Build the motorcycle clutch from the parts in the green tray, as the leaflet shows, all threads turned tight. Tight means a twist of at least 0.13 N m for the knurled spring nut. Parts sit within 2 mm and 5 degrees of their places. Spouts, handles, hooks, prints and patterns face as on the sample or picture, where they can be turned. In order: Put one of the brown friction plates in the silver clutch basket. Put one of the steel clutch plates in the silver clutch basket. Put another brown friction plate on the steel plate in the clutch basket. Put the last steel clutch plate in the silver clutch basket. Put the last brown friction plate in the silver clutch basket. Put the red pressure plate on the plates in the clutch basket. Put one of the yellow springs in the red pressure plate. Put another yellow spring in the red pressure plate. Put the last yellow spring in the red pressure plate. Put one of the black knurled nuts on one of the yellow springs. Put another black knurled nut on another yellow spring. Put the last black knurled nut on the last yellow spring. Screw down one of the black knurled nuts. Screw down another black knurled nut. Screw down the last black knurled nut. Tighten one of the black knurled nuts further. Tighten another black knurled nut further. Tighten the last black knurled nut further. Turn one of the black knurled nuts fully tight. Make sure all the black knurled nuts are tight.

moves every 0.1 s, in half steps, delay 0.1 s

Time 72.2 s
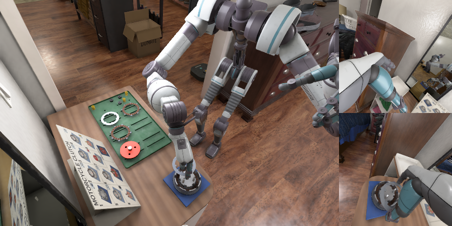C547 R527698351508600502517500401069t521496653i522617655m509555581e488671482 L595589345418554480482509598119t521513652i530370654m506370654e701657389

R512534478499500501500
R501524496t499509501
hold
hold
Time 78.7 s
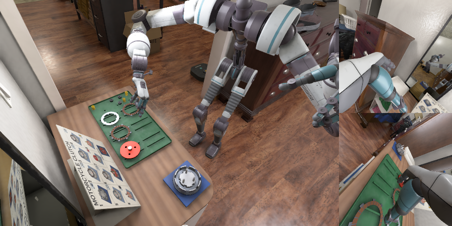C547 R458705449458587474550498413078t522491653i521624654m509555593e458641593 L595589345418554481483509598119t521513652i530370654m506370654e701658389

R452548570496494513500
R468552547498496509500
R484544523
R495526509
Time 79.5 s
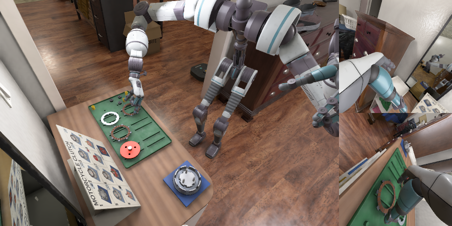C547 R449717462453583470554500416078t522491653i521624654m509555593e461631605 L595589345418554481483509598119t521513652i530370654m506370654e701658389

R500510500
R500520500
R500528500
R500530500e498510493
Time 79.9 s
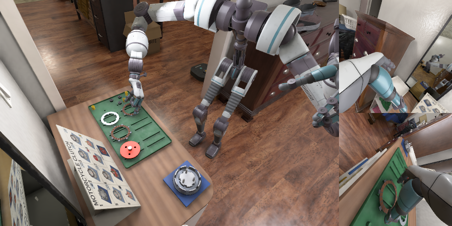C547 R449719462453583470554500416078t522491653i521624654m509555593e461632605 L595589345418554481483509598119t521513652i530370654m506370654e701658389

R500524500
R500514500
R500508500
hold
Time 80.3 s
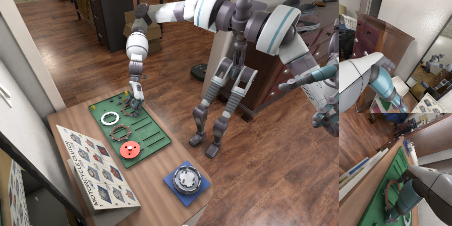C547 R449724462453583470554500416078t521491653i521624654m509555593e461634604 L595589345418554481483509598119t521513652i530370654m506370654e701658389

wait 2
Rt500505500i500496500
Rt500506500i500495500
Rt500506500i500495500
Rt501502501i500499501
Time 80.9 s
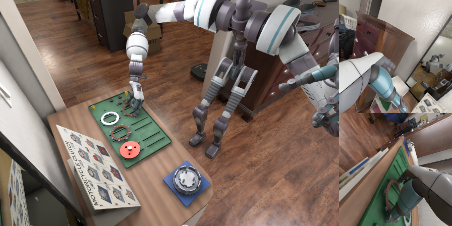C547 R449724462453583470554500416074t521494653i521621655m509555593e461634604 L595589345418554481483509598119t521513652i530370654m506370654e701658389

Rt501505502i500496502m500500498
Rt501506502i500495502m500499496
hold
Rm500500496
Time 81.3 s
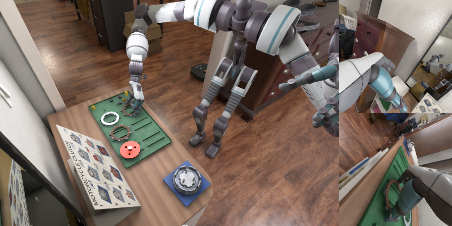C547 R449724462453583470554500416073t521495653i521621655m509554591e461634604 L595589345418554481483509598119t521513652i530370654m506370654e701658389

Rm500500496
Rm500500496
Rm500500496
R501496499
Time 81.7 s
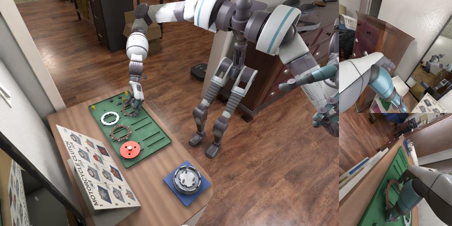C547 R449724462453583470554500416072t521495653i521621655m509554586e461634604 L595589345418554481483509598119t521513652i530370654m506370654e701658389

R501486499m500501497
R504464493500498500500
R512440484500494500500
R527434465500492500500
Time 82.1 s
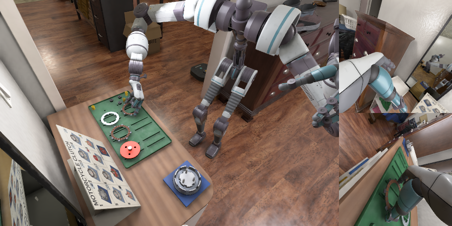C547 R450719461453583469555500416072t521495654i521621655m509555582e461631604 L595589345418554481483509598119t521513652i530370654m506370654e701658389

R541446440500490500500
R553464421500488500500
R560478414500488500500
R563486411500490500500
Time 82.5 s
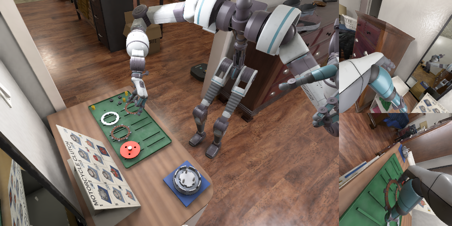C547 R458709450455583466560500420072t521495654i521621655m509555582e459636597 L595589345418554481483509598119t521513652i530370654m506370654e701658389

R563486411500490500500
R562486413500488500500
R562486413499488499500e495546411
R563488414499488499500t499505501i501495501
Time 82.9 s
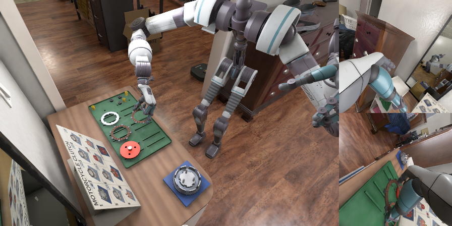C547 R471706431458583463567500425072t521495654i521621655m509555582e457650580 L595589345418554481483509598119t521513652i530370654m506370654e701658389

R562488413500488500500
R563488414500488500500
R562486413499488501500
R560486414499488501500
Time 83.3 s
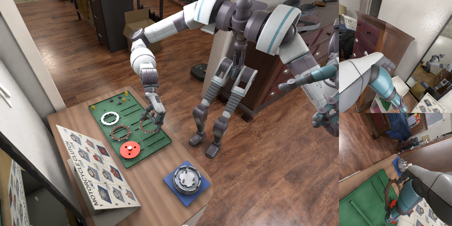C547 R486703410463583459574500432072t521495654i522620655m509555582e458661554 L595589345418554481483509598119t521513652i530370654m506370654e701658389

R562486413499490499500
R563486414499490499500
R563488414500488500500
R562486413500488500500e518504397
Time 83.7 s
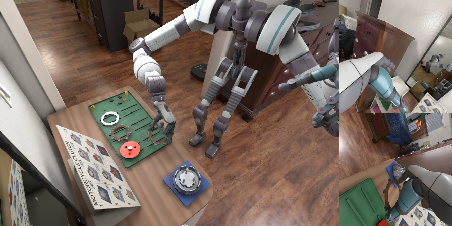C547 R498701393466583456578499438072t521495654i522620655m509555582e460665538 L595589345418554481482509598119t521513652i530370654m506370654e701658389

R562488413500488500500
R562488413500488500500
R562492413499488499500
R562494413499488499500
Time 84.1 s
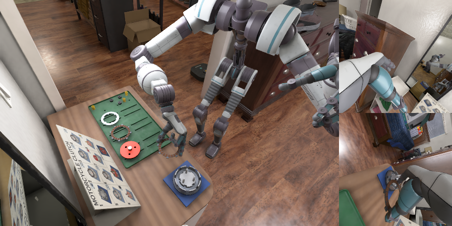C547 R511698374470583454583500445072t521495654i522620655m509555582e465666515 L595589345418554481482509598119t521513652i530370654m506370654e701658389

R562498413499488501500
R560502414499490501500
R559514418499492499500t501505501
R547524434
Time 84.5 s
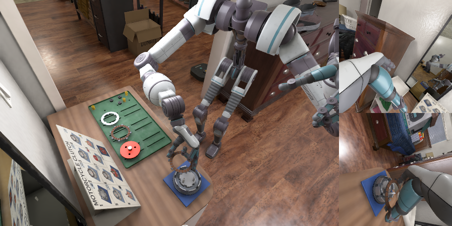C547 R525698355474583451588500452072t520495654i522620655m509555582e474665495 L595589345418554480482509598119t521513652i530370654m506370654e701657389

R525534464
R508532488
R500518500
hold
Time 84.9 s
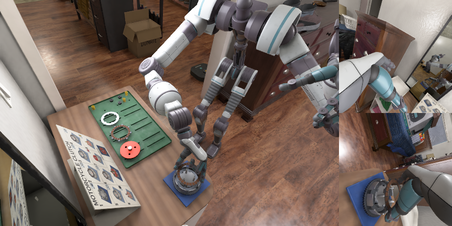C547 R532704345475583451589499454072t521495654i522620655m509555582e481667486 L595589345418554481483509598119t521513652i530370654m506370654e701658389

hold
hold
R500518500500498500500
R499534501
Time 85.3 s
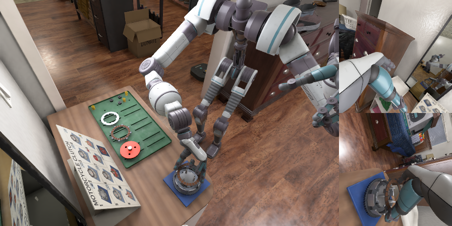C547 R532704346475583450589499454072t521495654i522620655m509555582e481668487 L595589345418554481483509598119t521513652i530370654m506370654e701658389

R499536501
R499524499
R500512500
hold
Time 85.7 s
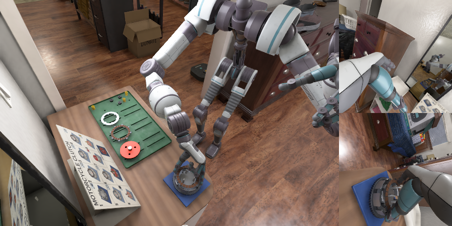C547 R531711346475583450589499455072t521495654i522620655m509555582e483670488 L595589345418554481483509598119t521513652i530370654m506370654e701658389

R500500500
hold
Rt500504500i499496500
Rt500501500i500499500
Rt500499500i500501500
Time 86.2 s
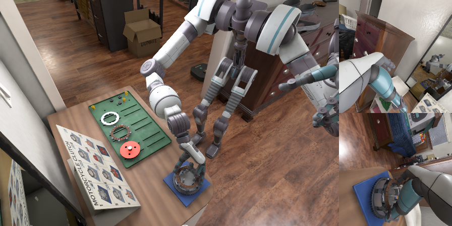C547 R531711346475583450589499455073t521494653i521620655m509555582e483670488 L595589345418554481483509598119t521513652i530370654m506370654e701658389

hold
Rt500499500i500501500
Rt500499500
hold
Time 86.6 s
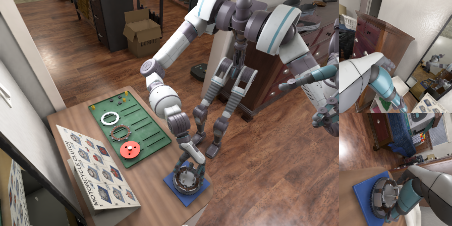C547 R532711346475583450589499455076t521493653i522622655m509555582e483670488 L595589345418554481483509598119t521513652i530370654m506370654e701658389

Ri500501500m500500503
Rt500499500i500502500m500499507
Rm500500507
Rm500500507
hold
Ri500502499m500500503
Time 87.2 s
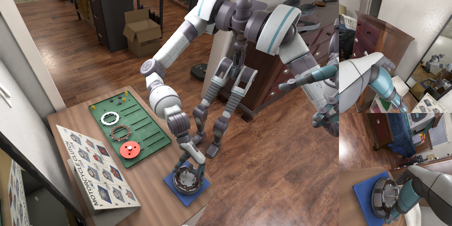C547 R532711346475583450589499455076t521492653i522622655m509555590e483670488 L595589345418554481483509598119t521513652i530370654m506370654e701658389

hold
Ri500503499
Rt501498499i500506498
Ri500507498
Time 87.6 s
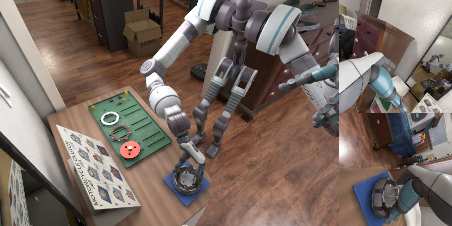C547 R532711346475583450589499455075t521492653i522620656m509555592e483670488 L595589345418554481483509598119t521513652i530370654m506370654e701658389

hold
hold
Rt500499500
hold
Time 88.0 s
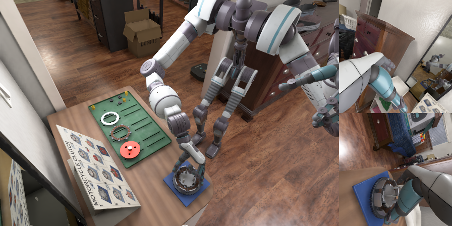C547 R531711346475583450589499455080t522489652i522624655m509555592e483670488 L595589345418554481483509598119t521513652i530370654m506370654e701658389

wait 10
R500482500t500505501i500498500e491488495
R499464501500502500500t500509502i500495501m500500499
R486440512501504499500t500504501i500499500m500500501
R471430525504508496500i500504499
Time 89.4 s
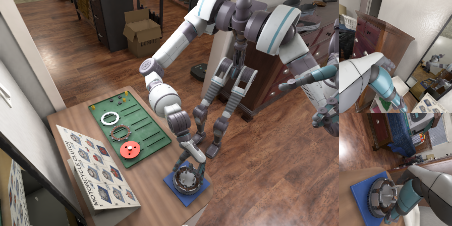C547 R531707346475583450589499454073t522493653i522618656m509555592e481668487 L595589345418554481483509598119t521513652i530370654m506370654e701658389

R445442545507514493500i499507498m500500501
R427476561508518488500
R415498569509520487500t500499500
R414506570509520487500
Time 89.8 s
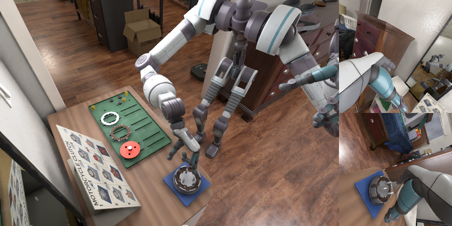C547 R519697357475587457583496444073t522494654i521619656m509555593e472666499 L595589345418554481483509598119t521513652i530370654m506370654e701658389

R415506569509520487500e462496579
R415510569509520487500e465494579
R415508569508520488500e469492578
R414508570508522488500e472492578
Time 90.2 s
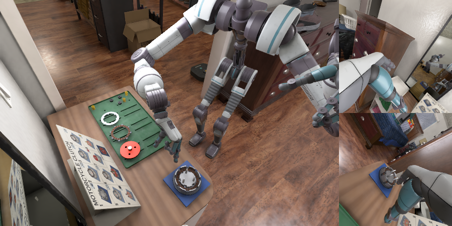C547 R503698370478591465574492434073t521493654i521618656m509555593e466665512 L595589345418554481483509598119t521513652i530370654m506370654e701658389

R414508570509522487500
R417508570511520488500
R417508570509520490500
R415510569508520488500
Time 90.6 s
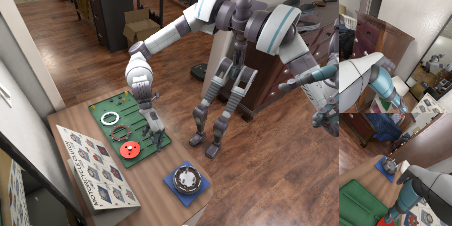C547 R485700386482595474562491422073t521493654i521618656m509555593e460663529 L595589345418554481483509598119t521513652i530370654m506370654e701658390

R414510570509520487500
R414508570509520487500
R414508570509520490500e484476564
R414508570509520490500e487474561
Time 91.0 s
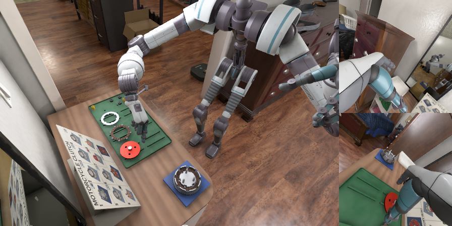C547 R467702401487598482549491413073t521493654i521618656m509555593e457660544 L595589345418554481483509598119t521513652i530370654m506370654e701658390

R414508570508520488500e490476558
R414508570509520487500e492478556
R414510570509520487500e494478551
R415508569508520488500
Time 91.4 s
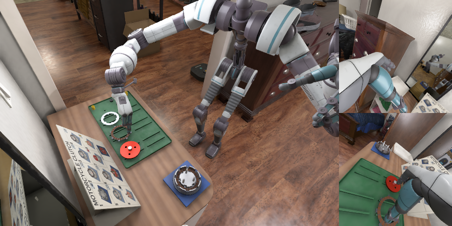C547 R448704417494599490535493407073t521493654i521618656m509555593e455655557 L595589345418554481483509598119t521513652i530370654m506370654e701658389

R414510570509520490500
R417516570509520490500
R420530563508520488500
R430546555508518488500
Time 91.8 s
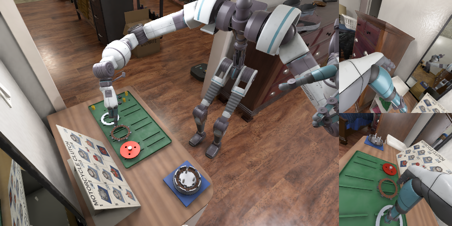C547 R431706432502600496520496402073t521493654i521618656m509555593e454651566 L595589345418554481483509598119t521513652i530370654m506370654e701658389

R455552537507512493500
R475544518504508498500e503504503
R492528506
R499508501
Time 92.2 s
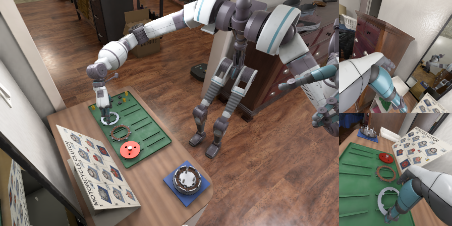C547 R420716441508600500510499401073t521493654i521618656m509555593e455652569 L595589345418554481483509598119t521513652i530370654m506370654e701658389

R503500500500500500500
hold
R500502500t500498499i500506498
R500510500
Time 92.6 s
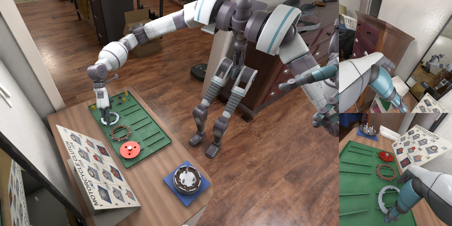C547 R420717441508600500510500400073t521493654i521618656m509555593e455652569 L595589345418554481483509598119t521513652i530370654m506370654e701658389

R500520500t500498500
R500528500
R500530500
R500524500
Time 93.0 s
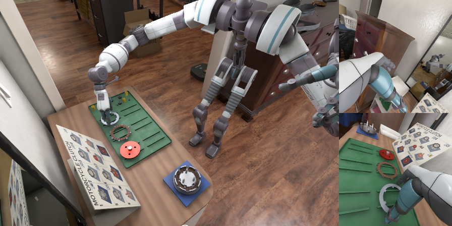C547 R420722441508600500510500400076t521490653i521619656m509555593e456654568 L595589345418554481483509598119t521513652i530370654m506370654e701658389

R500516500
hold
Ri500507498
Rt500501500i500508498
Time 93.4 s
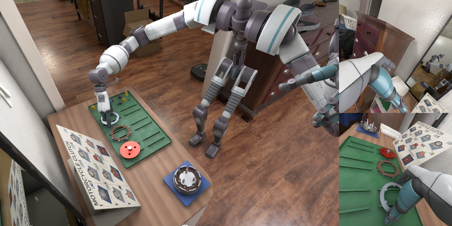C547 R420724441508600500510499400076t521490653i522619656m509555593e457655568 L595589345418554481483509598119t521513652i530370654m506370654e701658389

Ri500509497
Rt500502500i500503499
R500504500t500506500i500495500
Rt500507500i500495500
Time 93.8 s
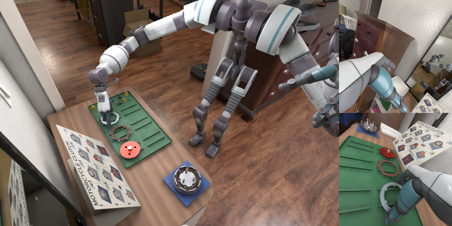C547 R420724441507600500510500400078t522491653i522623655m509555593e457655568 L595589345418554481483509598119t521513652i530370654m506370654e701658389

Rt500507501i500497500
Rt500503501i500503499
Rt500506502i500501500m500500498
Rt500508501i500499500m500499496
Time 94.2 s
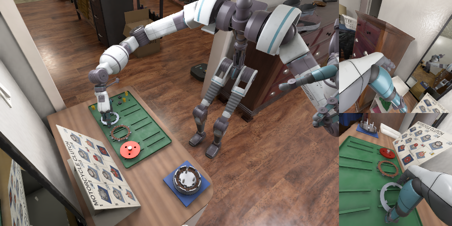C547 R420724441507600500510499400072t522494653i522619656m509555593e457655568 L595589345418554481483509598119t521513652i530370654m506370654e701658389

Rt500508501
Rt500507501m500500496
Ri500496501m500500496
Rm500500496
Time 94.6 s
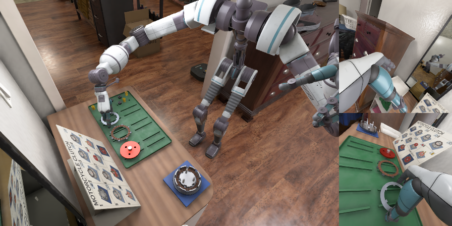C547 R420724441507600501510500400071t522496653i521620655m509554588e456655568 L595589345418554481483509598119t521513652i530370654m506370654e701658389

Rm500500496
hold
Rm500500496
hold
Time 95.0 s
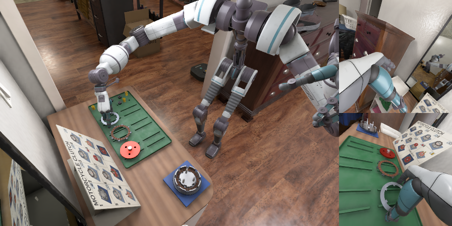C547 R420724441507600501510500400071t522496653i521619656m509554584e456655567 L595589345418554481483509598119t521513652i530370654m506370654e701658389

hold
R500494500m500501499
R503480497
R511452488
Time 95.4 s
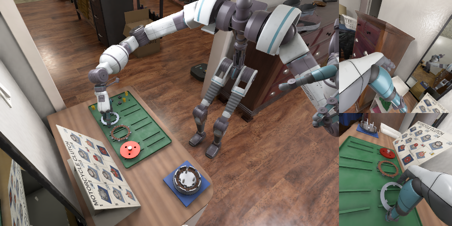C547 R420723441507600501510500400070t521497654i521620656m509554581e456655568 L595589345418554481483509598119t521513652i530370654m506370654e701658389

R526430478500498500500
R548434460500496500500e489482485
R570456442500496500500e493496469
R581474430500496500500e497508456
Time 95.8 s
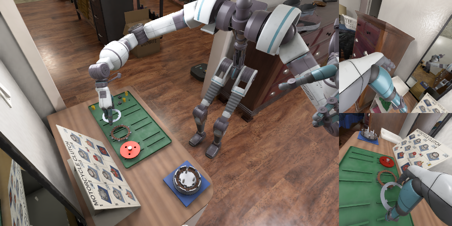C547 R428711435507600500511500401070t521497654i521620656m509555581e455652567 L595589345418554481483509598119t521513652i530370654m506370654e701658389

R583484427500496500500e499516450
R585486426499496499500e502518445
R583488427499496499500e502518442
R583484427500496500500
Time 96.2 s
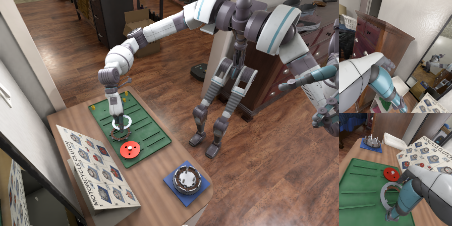C547 R445707419507600501514499401070t521497654i521620656m509555581e454654557 L595589345418554481483509598119t521513652i530370654m506370654e701658389

R585488429500494500500
R583484427
R583488427499496499500
R585486429500496500500
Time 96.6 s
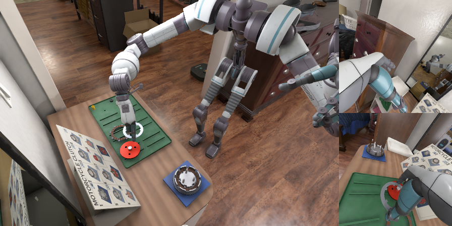C547 R463704403507600501517500401070t521497654i521620656m509555581e456658543 L595589345418554481483509598119t521513652i530370654m506370654e701658389

R583486427500496500500e515508424
R583486427500496500500e517506423
R583486427499496499500e521508421
R585488429497496500500
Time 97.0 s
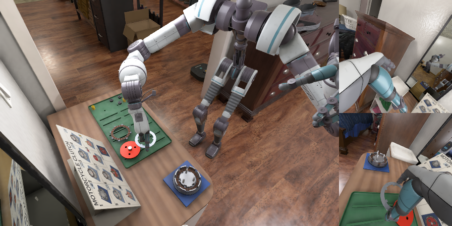C547 R481701388508600502520500402070t521497654i521620656m509555581e459660526 L595589345418554481483509598119t521513652i530370654m506370654e701657389

R583486427499496501500
R583486427500496500500
R585488429500496500500
R585492429499496501500e536498419
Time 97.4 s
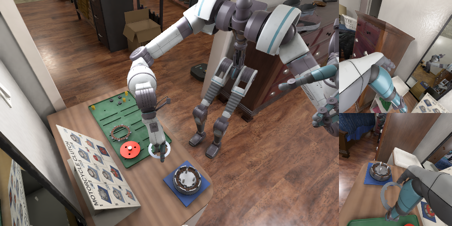C547 R499699372508600502523500403070t521497654i521620656m509555581e465662508 L595589345418554481482509598119t521513652i530370654m506370654e701658389

R583492427499496501500e538494418
R583494427499496499500
R583500427499496499500
R582508429499496501500
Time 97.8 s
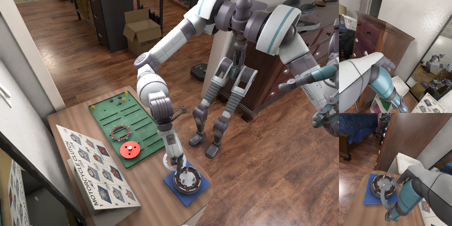C547 R517697356508600502526500404070t521497654i521620656m509555581e474662491 L595589345418554481482509598119t521513652i530370654m506370654e701658389

R575518436i500495501
R551528457
R525534479
R507526495
